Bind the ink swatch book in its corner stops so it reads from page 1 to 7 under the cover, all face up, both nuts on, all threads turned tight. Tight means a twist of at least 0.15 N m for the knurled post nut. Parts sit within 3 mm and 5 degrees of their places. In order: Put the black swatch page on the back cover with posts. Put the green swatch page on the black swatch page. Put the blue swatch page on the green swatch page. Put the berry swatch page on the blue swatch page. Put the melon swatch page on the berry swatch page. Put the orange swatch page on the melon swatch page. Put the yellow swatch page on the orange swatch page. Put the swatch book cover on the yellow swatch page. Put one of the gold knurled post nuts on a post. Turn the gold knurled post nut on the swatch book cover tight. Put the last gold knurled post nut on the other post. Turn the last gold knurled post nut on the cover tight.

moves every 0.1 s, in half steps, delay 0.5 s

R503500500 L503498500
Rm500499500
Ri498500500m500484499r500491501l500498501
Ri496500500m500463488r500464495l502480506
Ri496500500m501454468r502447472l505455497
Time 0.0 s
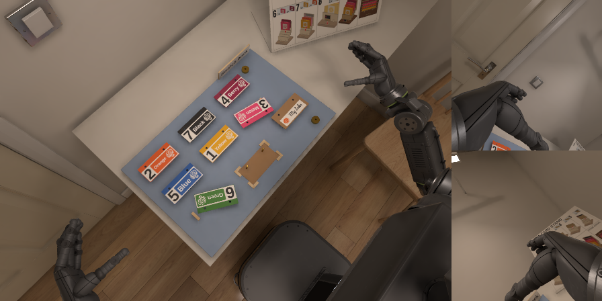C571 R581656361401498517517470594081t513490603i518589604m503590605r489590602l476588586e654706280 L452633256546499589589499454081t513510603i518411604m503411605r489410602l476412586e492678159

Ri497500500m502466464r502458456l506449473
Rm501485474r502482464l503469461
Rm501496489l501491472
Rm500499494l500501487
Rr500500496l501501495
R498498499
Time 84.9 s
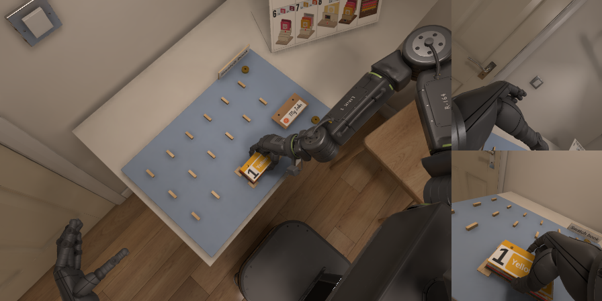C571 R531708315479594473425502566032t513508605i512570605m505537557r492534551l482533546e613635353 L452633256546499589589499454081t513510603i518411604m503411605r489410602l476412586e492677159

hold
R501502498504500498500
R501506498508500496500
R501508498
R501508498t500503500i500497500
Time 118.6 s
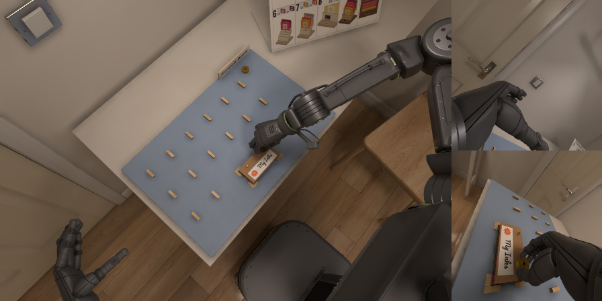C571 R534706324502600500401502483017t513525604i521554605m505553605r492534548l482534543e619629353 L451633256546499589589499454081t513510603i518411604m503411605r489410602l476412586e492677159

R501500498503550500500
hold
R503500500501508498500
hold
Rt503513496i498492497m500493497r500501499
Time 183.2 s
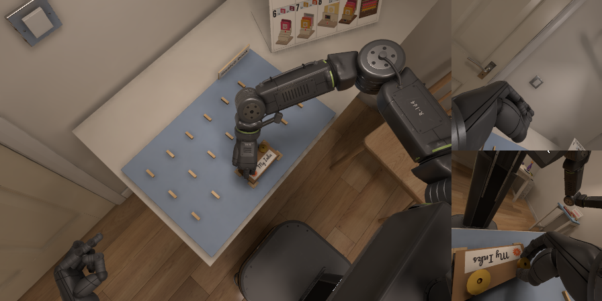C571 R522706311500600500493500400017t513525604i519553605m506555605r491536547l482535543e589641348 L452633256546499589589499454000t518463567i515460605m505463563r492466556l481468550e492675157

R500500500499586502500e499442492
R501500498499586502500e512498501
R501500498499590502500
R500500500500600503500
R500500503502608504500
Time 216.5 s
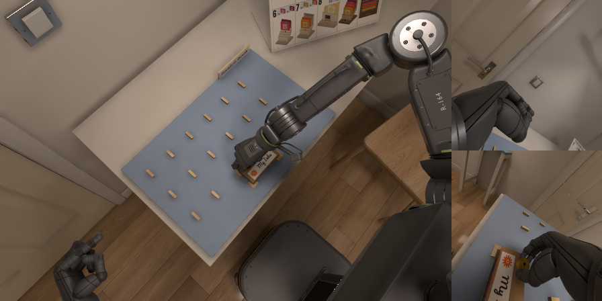C571 R522706311501600500409501458017t513524604i520552605m505554605r492534548l482534543e596619348 L452633256546499589589499454000t518463567i515460605m505463563r492466556l481468550e492675157

R503500500500616503500e421512477
R504502498502602501500e408476469
R504502498502574501500t503516495e420468466
R503500500503544500500
hold
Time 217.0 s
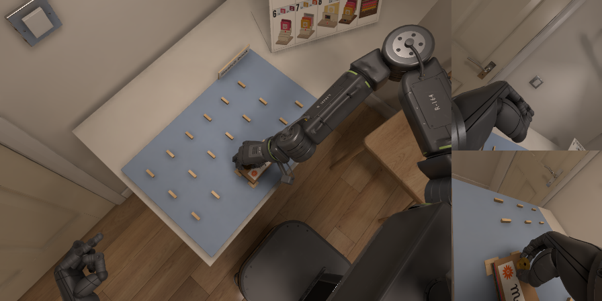C571 R522706311501600500402501519017t512524604i520552605m505554605r492536547l482535542e600633352 L452633256546499589589499454000t518463567i515460605m505463563r492466556l481468550e492675157

R504500501
hold
Rt503510497i499496498m500494498
Rt502507498i499497499m500496499
Rt500502500i500499500m500499500e494494495
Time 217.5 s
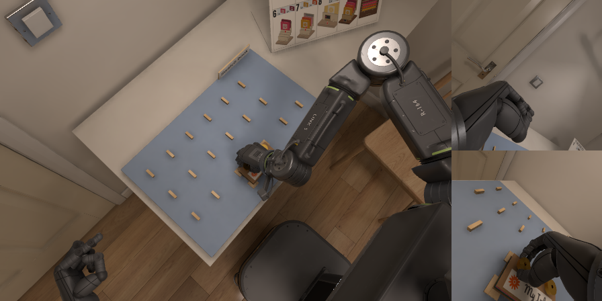C571 R522706310500600500428500569017t512524604i520552605m505554605r492536547l482535542e585632347 L452633256546499589589499454000t518463567i515460605m505463563r492466556l481468550e492675157

R503498500500496500500t499500500i500500501m500501500
R503492500500484500500t500499500i500501500m500501500e507480500
R502488501500462500500t500498500i500502500m500502500e527474508
R502486501500428500500t500498500m500502500e554470519
R502490504500398500500t500494500i500507500m500506500r500500501l500500501e571466522
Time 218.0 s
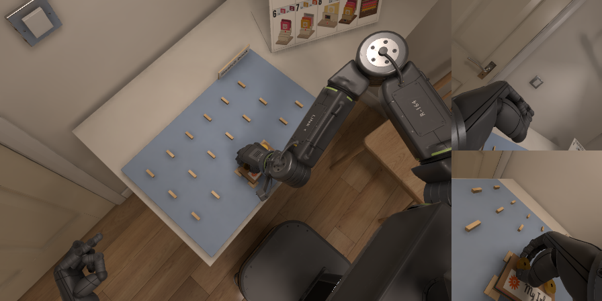C571 R522706311500600500429500570018t513523604i520553605m506555605r492536547l482535542e584631346 L452633256546499589589499454000t518463567i515460605m505463563r492466556l481468550e492675157

R500492503498376499500l500499503e577474521
R500496503498372499500r500498505l501498505e569486518
R499494502499390502500t500499500r500499503l500499503
R497494500498412503500r500498504l501498503e511468496
R498494499498430503500r500498503l500499502
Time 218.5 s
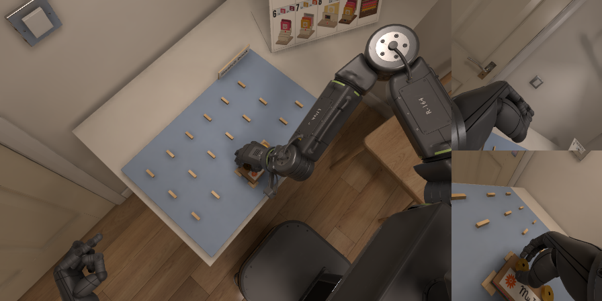C571 R522705311501600500414500551024t512520604i521556605m506558605r492536547l482535542e587627347 L452633256546499589589499454000t518463567i515460605m505463563r492466556l481468550e492675157

R498496499498438503500r500499503e471444478
R497496500500438503500l500500501e490496497
R497498500500434503500l500500501e520564520
R501500498499426502500r500501501
R508500499497416500500l500500501
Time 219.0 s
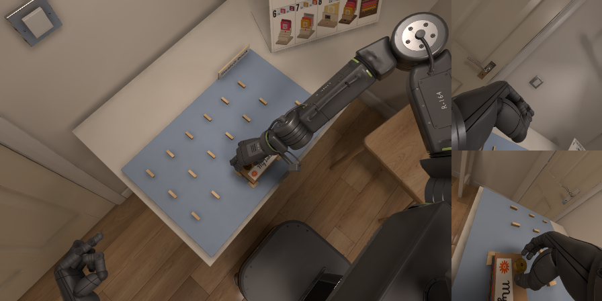C571 R522704311502600500403502476033t512516604i520562605m506562605r492534552l482533548e598622350 L452633256546499589589499454000t518463567i515460605m505463563r492466556l481468550e492675157

R510498500497398500500
R508500499499382502500
R506502499499370502500e429554481
R503504500497374500500t501503500i499496500m500496500e416530471
R503506500497396500500t501509500i499495500m500495500
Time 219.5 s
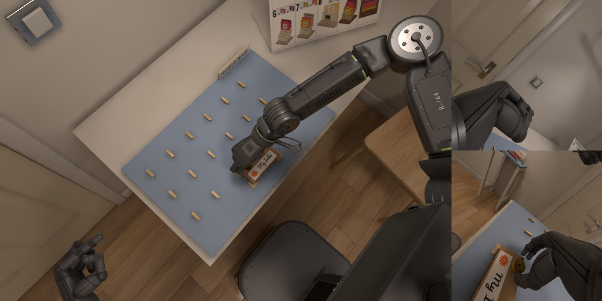C571 R521704311501600501424501435033t512516604i520562605m506562605r492534555l482532549e598624350 L452633256546499589589499454000t518463567i515460605m505463563r492466556l481468550e492675157

R503508500500426500500t500504500i500495500m500495500
R504508498500458500500t500504500i500495500m500495500
Rt500503500i500495500m500495500
Ri500499500
Ri500498499m500498499
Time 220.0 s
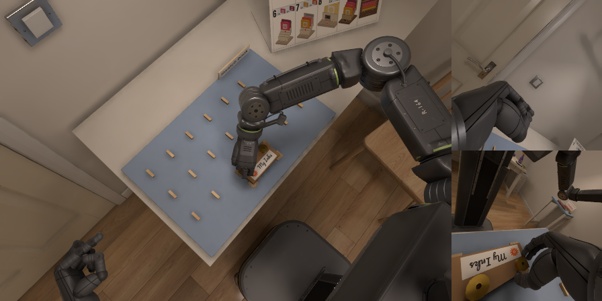C571 R522705311500600500496500400030t512518604i520560605m506560605r492534555l482532550e591639349 L452633256546499589589499454000t518463567i515460605m505463563r492466556l481468550e492675157

Rt501510497i499495498m499496498r500500498l501501498
Rt501517494i499491497m499493496
Rm499492497r500500498
R503498500502508501500t501517495i499491498m500492497r500500498l500500498
R503498500502534501500t501516495r500500498e524490511
R502498501502566501500r500500498l500500498
R502498501500594500500t500513497i498493498m500493498r500500498l501501498
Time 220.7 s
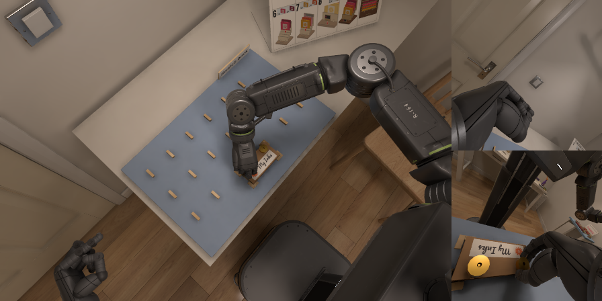C571 R522706311500600499521499402018t513523604i520554605m505554605r492534554l482533549e583641346 L452633256546499589589499454000t518463567i515460605m505463563r492466556l481468550e492675157

R500498500500610500500t501511497i498495498m500494498r500500498e572474525 Le497500500
R500498500499618502500t502512496i499494498m499493497r500500498l500500498
R498498499499618502500t502515496i499493498m499492497r500500498l500500498e551436512
R500498500499608502500t502517495i499492498r500501498e529430502
R500498500499596502500m500492497l500501499e508424493
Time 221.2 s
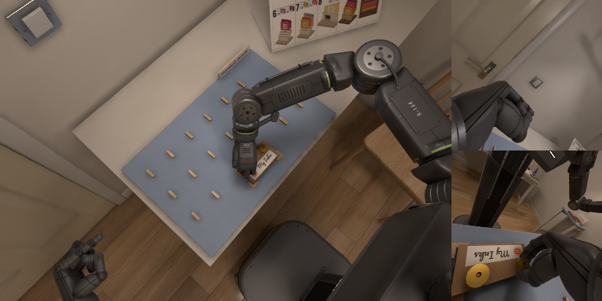C571 R522706311500600501500501400017t512524604i521553605m505554605r492534551l482533546e586640347 L452633256546499589589499454000t518463567i515460605m505463563r492466556l481468550e492675157

R500498500499586502500e499444492
R502500497497582500500r499501499e512492501
R502500497499584502500
R503500500499592502500
R502500501500606503500
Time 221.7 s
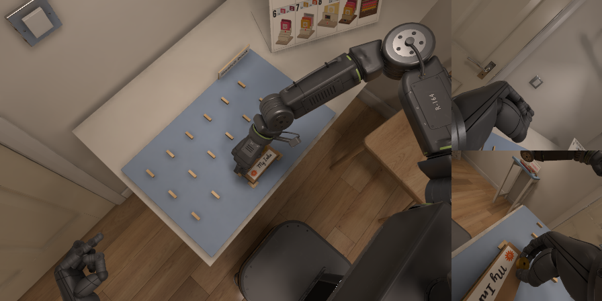C571 R521706311501600501428502430017t513524604i520553605m505554605r492534548l482534543e598631351 L452633256546499589589499454000t518463567i515460605m505463563r492466556l481468550e492675157

R502500501502616504500
R502500501502622504500e450552489
R503502500500618503500e425524480
R503502500502606501500e411488472 Le499500502
R503502500502582501500e418470472
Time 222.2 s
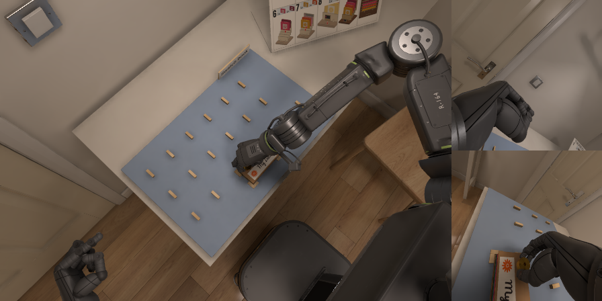C571 R522706311502600500401502483017t511524604i520553605m506554605r491535547l482535543e601629352 L452633256546499589589499454000t518463567i515460605m505463563r492466556l481468550e492675157

R503502500503550500500
hold
Rt505517495r500501500
hold
hold
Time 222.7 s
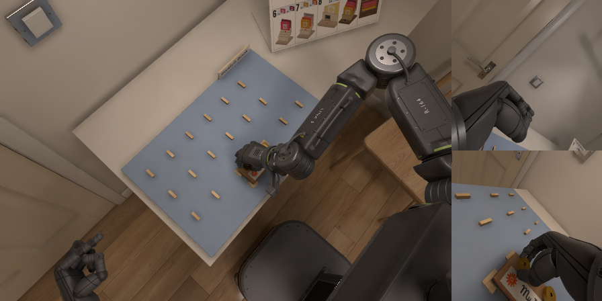C571 R522706310500600499419501558017t511524604i520553605m506554605r491535547l482535543e593638350 L452633256546499589589499454000t518463567i515460605m505463563r492466556l481468550e492675157

R503500500t503514496i498494498m499493498
R503498500500498500500t501505499i499498499m500497499e494486495
R503494500500486500500t500499500i501500500m500501500e501468498
R503490502500466500500t500499500i501501500
R503488502500432497500t500499500i500502500m500502500
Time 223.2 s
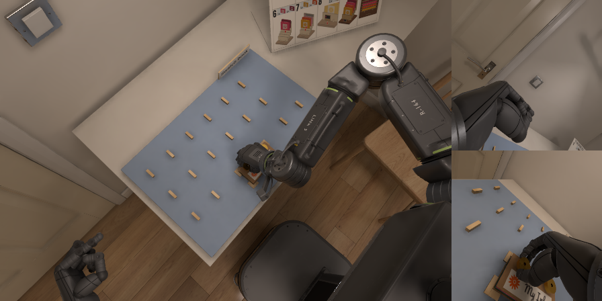C571 R522706311500600500429500570017t512524604i520553605m506554605r491536547l482535543e586634347 L452633256546499589589499454000t518463567i515460605m505463563r492466556l481468550e493675157

R502490504500400497500t500498500i500502500m500502500
R500492503500378500500t500495500i500506500m500505500r500499501l500500501
R500494503500372500500t500494500i500506500m500505500r500499503l500500502e559466512
R499494502499388502500t501497500i499505500m500504500r500500503l500499502e535468504
R499494502498412503500r500499503l501498504
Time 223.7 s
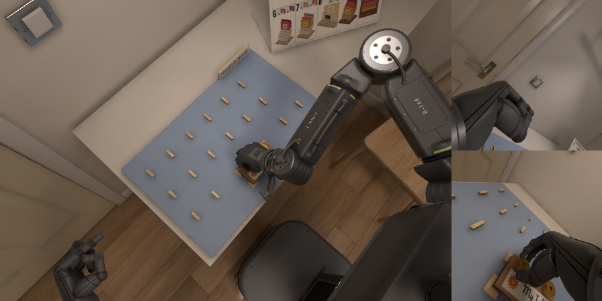C571 R522706310500600500422500562021t512522604i521554605m505556605r491536547l482535543e586631347 L452633256546499589589499454000t518463567i515460605m505463563r492466556l481468550e493675157

R498496499498430503500l500499503
R500496500499440502500r500500502l500500503e465434473
R499496502502442501500r500500502l500500502e472468484
R496496502500438503500
R498498499500432503500r500500502e529596528
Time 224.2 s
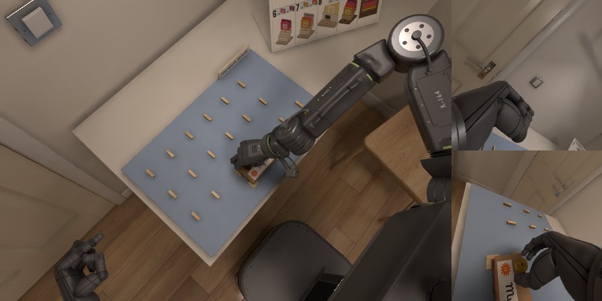C571 R522705311502600500401502488032t512517604i520561605m505562605r491535550l482534545e598624350 L452633256546499589589499454000t518463567i515460605m505463563r492466556l481468550e493675157

R504500498497426500500l500500501
R510500500497412500500r500500501
R509500502497392500500
R507500498499376502500r500499501e441566485
R504502498499368502500t500501500i500499500m500498500l501500500e417538474
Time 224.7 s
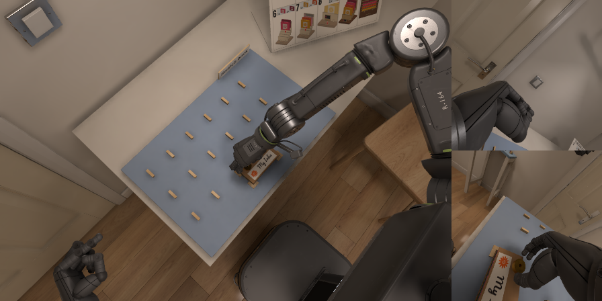C571 R521704311501600501416501446033t513517604i520562605m505562605r492535553l482533549e595617348 L452633256546499589589499454000t518463567i515460605m505463563r492466556l481468550e493675157

R504504498499384502500t500505500i500495500m500495500
R504510498499410502500m500495500e431510472
R504508501500444500500t500504500i500495500m500495500
R504506501t500504500i500495500m500495500
Rt500504500i500496500
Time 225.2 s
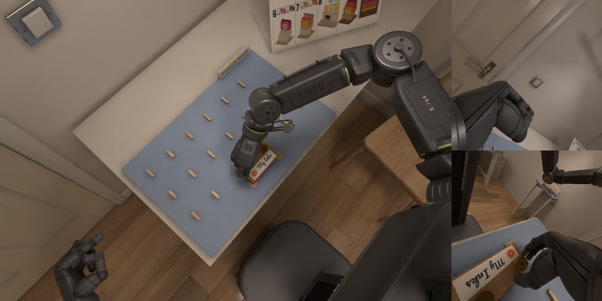C571 R522705311501600501470501405032t513517604i520562605m505562605r492534555l482533550e595637351 L452633256546499589589499454000t518463567i515460605m505463563r492466556l481468550e493675157

Rt500501500i500499500m500499500
Rt500508498i500497499m500496498r500500499
R502500501500500500500t501515496i499494498m500493497r500500497l500500498
Rt502518494i499492497m500492496
Rl501500498
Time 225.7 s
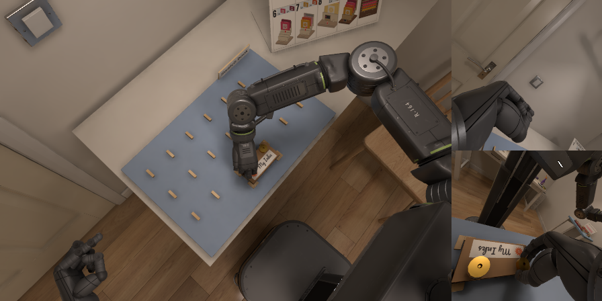C571 R522706311500600499520499402020t513522605i520555606m505555606r492534555l482533550e583640346 L452633256546499589589499454000t518463567i515460605m505463563r492466556l481468550e493675157

R503498500500508500500i499491497m499491496r500500498l501500498
R503498500500534500500r500500498
R503498500500564500500m499491497r500500498l500500498
R501498498502594501500e563484526
R501498498502610501500t501517495r500500498l500500498
R498498499499618502500t501515496i498492498m500492497r500500498e565454520
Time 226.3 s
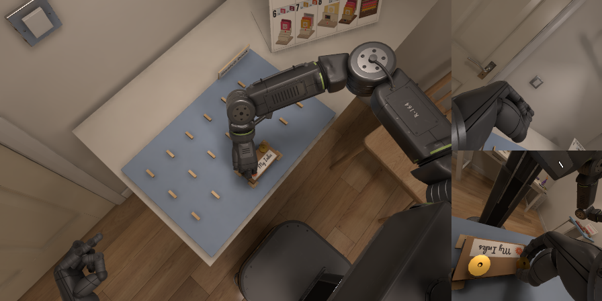C571 R522706311500600500521500402017t513524604i520554605m506554605r492534553l483533548e583640346 L452633256546499589589499454000t518463567i515460605m505463563r492466556l481468550e493675157

R498498499499618502500t501517495i498491498m500491497l500501498
R500498500499606502500r500501498e530430503
R500498500499594502500t502518494m500492497e509428495
R500498500499584502500l500501499e499440492
R502500497497580500500e512486501
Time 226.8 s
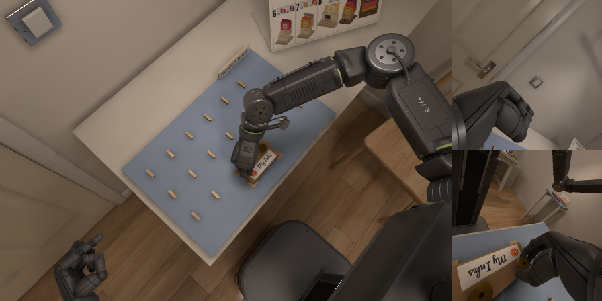C571 R522706311501600501468501405017t513524604i520554605m505553605r492534550l482533545e592638350 L452633256546499589589499454000t518463567i515460605m505463563r492466556l481468550e493675157

R502500497497580500500r499501500
R501500498499588502500
R502500501500600503500
R500500503502614504500
R503500502502622504500e459560491
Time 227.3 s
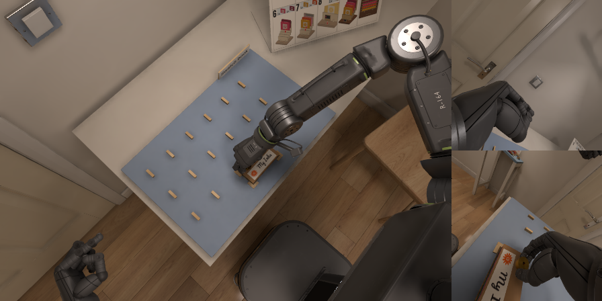C571 R521706311501600501414502449017t513524604i520554605m505553605r492534547l482535543e598624350 L452633256546499589589499454000t518463567i515460605m505463563r492466556l481468550e493675157

R502502501500622503500e432534483
R503502500502608501500e413500476
R503502500502588501500e415476470 Le498500503
R503502500503556500500
hold
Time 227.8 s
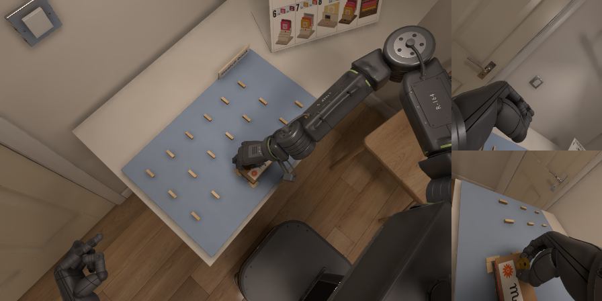C571 R522706310501600500401501512017t512524604i520553605m505554605r491535547l482535543e601634352 L452633256546499589589499454000t518463567i515460605m505463563r492466556l481468550e493675157

R504502501
hold
Rt505518494r500501499
Rt504516496i499493498
R504500501t501507498i500497499m500496499e495496496
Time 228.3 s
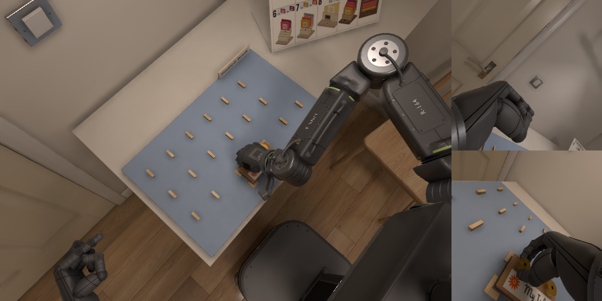C571 R522706310499600500427500568017t511524604i520552605m506554605r491535547l482535543e587635348 L452633256546499589589499454000t518463567i515460605m505463563r492466556l481468550e493675157

Rt499500500i500501500m500501500r500499501e494484498
R504496501498490499500t499499500e498472496
R503490500500474500500t500499500i499501500m500502500
R502490501500442500500t500498500i500502500m500502500
R502488501500408500500t500496500i500504500m500504500
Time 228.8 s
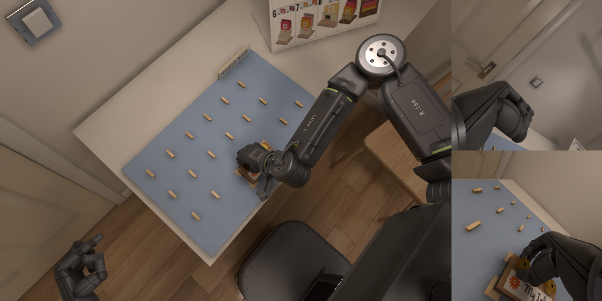C571 R522706311500600500429500570017t512524604i520552605m506554605r491536547l482535542e586635347 L452633256546499589589499454000t518463567i515460605m505463563r492466556l481468550e493675157

R502492504500382500500t500494500i500507500m500506500r500499502l501498502
R502494504498370499500t501496500r500499505l500498505
R500494503499384502500t501498500m500502500l500499503e545464507
R497494500499408502500l500500502
R498494499498430503500r500500502l500500503
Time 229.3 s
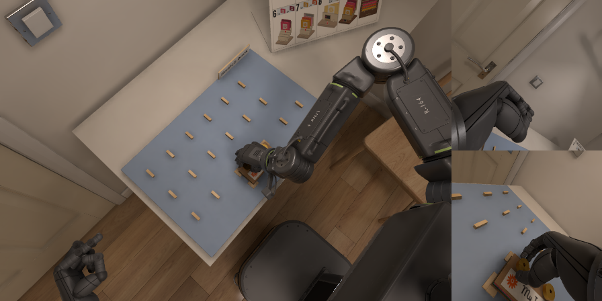C571 R522705310500600500417500556023t512521604i520555605m506557606r491535548l482535542e587630348 L452633256546499589589499454000t518463567i515460605m505463563r492466556l481468550e493675157

R498496499499440502500e470434477
R500496500499444502500r500500502e467448477
R498498503502442501500r500500502l501500501
R497498500500436503500l501500501e525576524
R501500498499430502500
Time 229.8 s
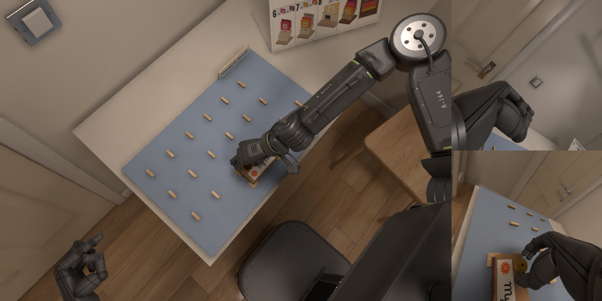C571 R522705311501600500402501480033t512516604i520562606m506562606r491534552l482533547e599623350 L452633256546499589589499454000t518463567i515460605m505463563r492466556l481468550e493675157

R508498499497420500500
R509500502499402502500
R508500499499384502500
R504502498499370502500e432552480
R504502498497374500500t500504500i500495500m500495500
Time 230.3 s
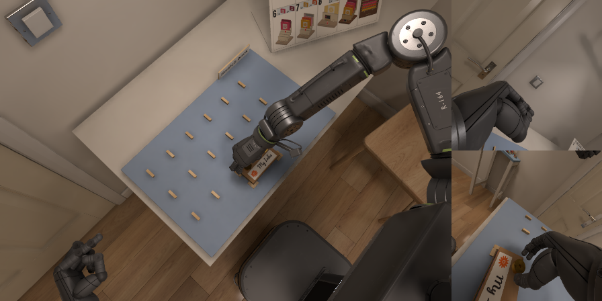C571 R520704311501600501418501442033t512516604i520562606m506562606r491534555l482533550e596619348 L452633256546499589589499454000t518463567i515460605m505463563r492466556l481468550e493675157

R504506498497396500500t500505500i500494500m500494500e420514469
R504508498500426500500t500505500i500494500m500494500
R506506499502458501500t500504500i500494500m500495500
R504504501t500504500i500496500
Rt500501500i500498500
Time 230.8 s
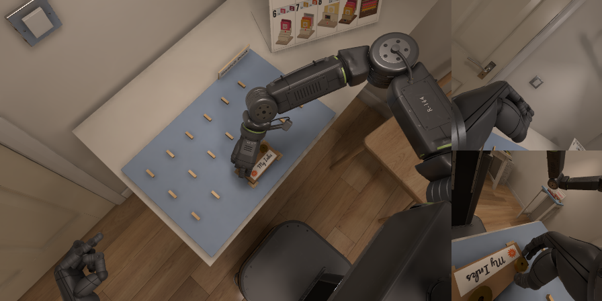C571 R522705311500600500479500402033t512516604i520562606m506562606r491534555l482533550e594638350 L452633256546499589589499454000t518463567i515460605m505463563r492466556l481468550e493675157

Rt501508498i500496498m500496498r500500499l500500499
Rt502514496i499493498m499493497r500500497l500500498
Rt502517495i499491497m499492496
Rl501500498
R503500500500510500500t502517495i498490497m500491497r500500498l501501498
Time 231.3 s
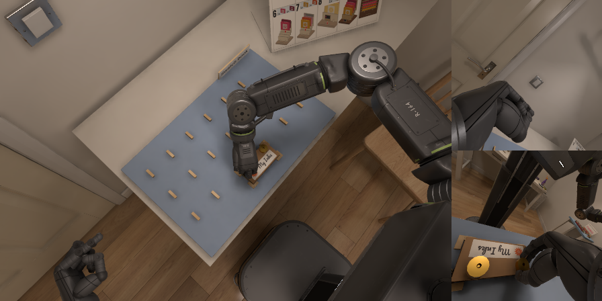C571 R522706311500600500521500402020t512521605i520554606m506554606r491534555l482533550e583640346 L452633256546499589589499454000t518463567i515460605m505463563r492466556l481468550e493675157

R502500501500534500500r500500498
R502500501500564500500r500500498l500500498
R502498501500592500500e565482527
R500498500500610500500r500500498l500500498
R500498500500620500500
R498498499499618502500e547438511
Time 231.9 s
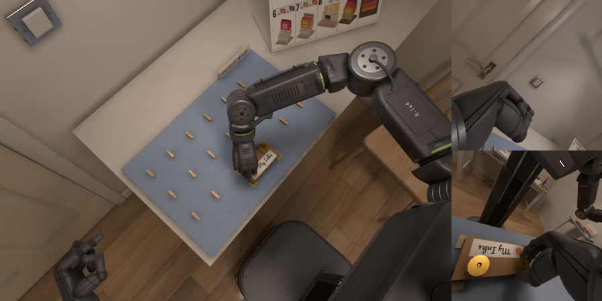C571 R522706311500600500520500402017t512523604i520553605m505553605r492534552l483533547e583640346 L452633256546499589589499454000t518463567i515460605m505463563r492466556l481468550e493675157

R500498500499606502500r500501498l500501499e530428503
R500498500498592503500e509424495
R500498500499582502500e497436490
R502500497497578500500e504480498
R502500497497578500500e523534510
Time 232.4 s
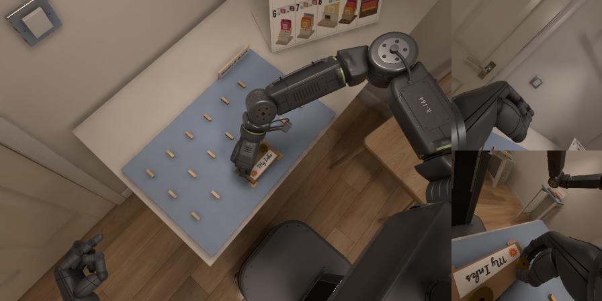C571 R522706311501600501461501408017t512523604i520553605m505552605r492534549l482534544e594636350 L452633256546499589589499454000t518463567i515460605m505463563r492466556l481468550e493675157

R503500500499582502500
R503500502500596503500
R503500502502610504500
R502502501500620503500t503517495i499492497m500493497r500501499l500501499e460556492
R503502500500622503500e432536483 Le498502503
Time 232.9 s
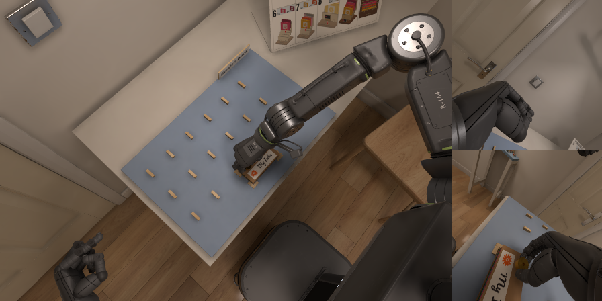C571 R521706311501600501412501452017t513523604i520553605m505552605r492534548l482535543e598623350 L452633256546499589589499454000t518463567i515460605m505463563r492466556l481468550e493675158

R503502500502612501500e413502476
R504502498502594501500e410480469
R503502500503562500500
R503502500503534500500t505518495i499491498m499492497r500501500
hold
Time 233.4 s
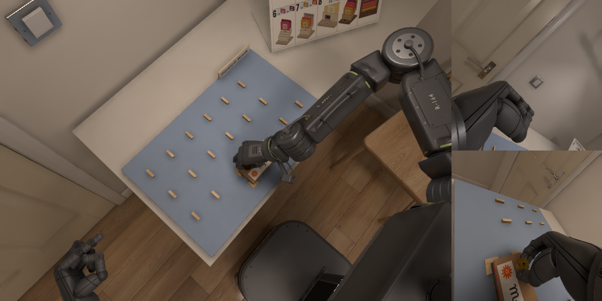C571 R522706311501600499401501517017t511523604i520553605m505552605r492535547l482535543e600637352 L452633256546499589589499454000t518463567i515460605m505463563r492466556l481468550e493675157

R503502500
hold
Rt504516495i498492497m500493497
Rt502508498i499496499m500496499e496490499
R503500500t500501500i501500500m500499500
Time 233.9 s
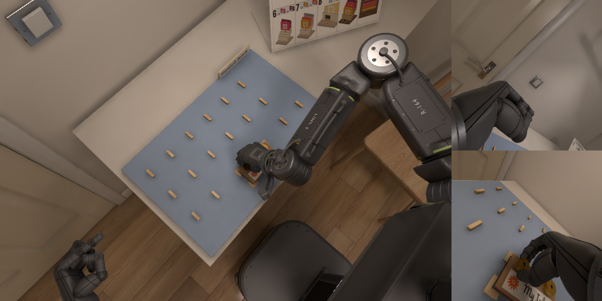C571 R522706311499600500428500569017t511523604i520552605m506553605r492536547l482536542e587635348 L452633256546499589589499454000t518463567i515460605m505463563r492466556l481468550e493675158

R503496500500492497500t500499500i500501500m500501500e497470498
R503492500500476497500t500499500i500502500m500502500e510464503
R503490500500448497500t500498500i500502500m500502500e536468512
R502490501500416500500t500498500i500503500m500503500
R500492503500390500500t501494500i500508500m500508500r500499503l500499503
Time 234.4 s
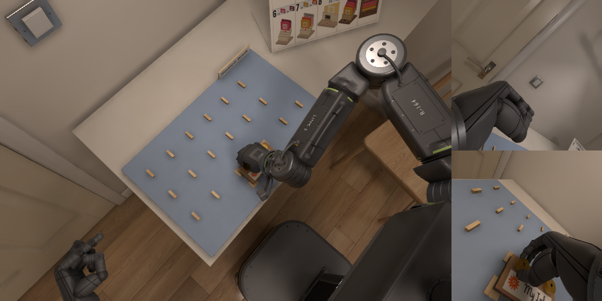C571 R522706311499600500429499570017t511523604i520553606m505553605r492536547l482536542e586635347 L452633256546499589589499454000t518463567i515460605m505463563r492466556l481468550e493675158

R502494504500374500500t501496500
R500494503499380502500i500504500m500504500r500498506l500499503e551468509
R499494502499396502500t501500500l501498504e526474502
R498496499498414503500r500500503l500499503
R497496500499424502500r500500502e481454485
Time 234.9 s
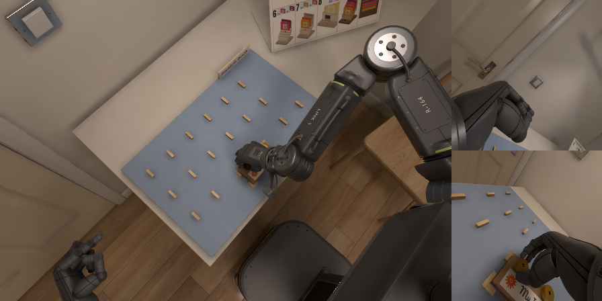C571 R522705310501600500414501552023t511520604i520556606m505556606r492536547l482536542e589629348 L452633256546499589589499454000t518463567i515460605m505463563r492466556l481468550e493675158

R497498500499428502500l500500501e485488493
R497496500500430503500r500500502l501499502e510544510
R500496500499428502500
R506498499499420502500
R507500500497402500500
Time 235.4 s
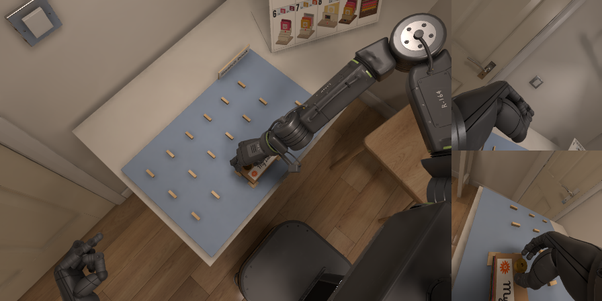C571 R522705311502600500403502476033t512517604i520562606m505562606r492534553l482533548e599623350 L452633256546499589589499454000t518463567i515460605m505463563r492466556l481468550e493675158

R507500498497384500500e458568493
R505502496497372500500
R504502498497376500500e418530472
R504508498497398500500
R504510501499428502500
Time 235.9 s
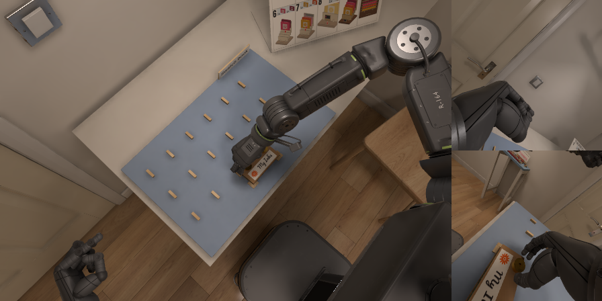C571 R521704311501600501427502432033t513517604i520562606m505562606r492534556l482532550e599629351 L452633256546499589589499454000t518463567i515460605m505463563r492466556l481468550e493675158

R506508499500458500500
R504504501
hold
R503500500502500501500t500504500i500494500m500495500
Rt500510500i500493500m500494500
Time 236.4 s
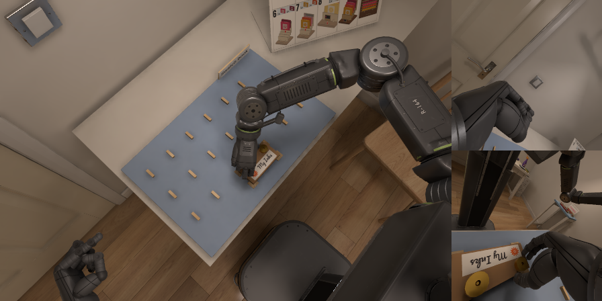C571 R522705311501600500499500400033t513517604i520562606m505562606r492534556l482532550e588639348 L452633256546499589589499454000t518463567i515460605m505463563r492466556l481468550e493675158

Rt500505500i500493499m500494499
Rt500504500i500494500m500494500
Ri499497499m500498499
Rt501513496i499493498m500494498r500500498l500501499
Rt503524491i498488496m499490495l500500498
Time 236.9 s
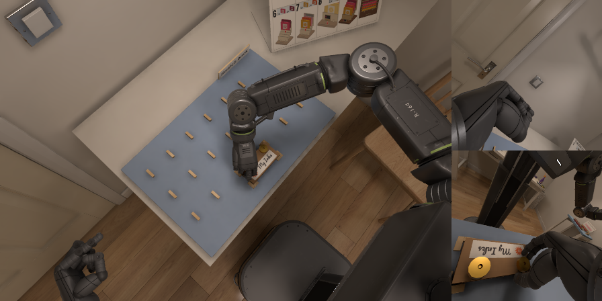C571 R522706311501600500518499402031t513517605i520561606m505561606r492534556l482532550e584641346 L452633256546499589589499454000t518463567i515460605m505463563r492466556l481468550e493675158

Rt503529487i498486495m499488494r500500497l501500498
Rl501500498
Rt504527488i497484494m500487494r500500498l501500498
Rm500487495r500500498l500500498
Rr500500498l500500498
hold
Rr499500498l500500498
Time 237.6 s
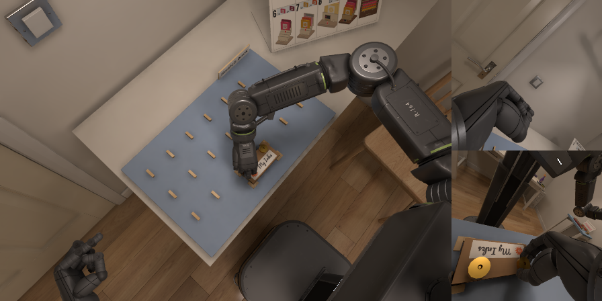C571 R522706311500600500517500401016t512526604i521554605m504554604r492534553l483533548e584641346 L452633256546499589589499454000t518463567i515460605m505463563r492466556l481468550e493675158

hold
R502498501500516500500r500500498l500501499e508492503
R500500500500540500500
R500500500500568500500
R501500498500586500500t503522491i498486495m500491496r500501499l500501499e560484523
R501500498500596500500t503521492i498487496
R500500500499600502500t503520493i498488497m501493497e557462518 Le494500501
R500498500499602502500t504522492i498488496m501491496r499501499l500501499
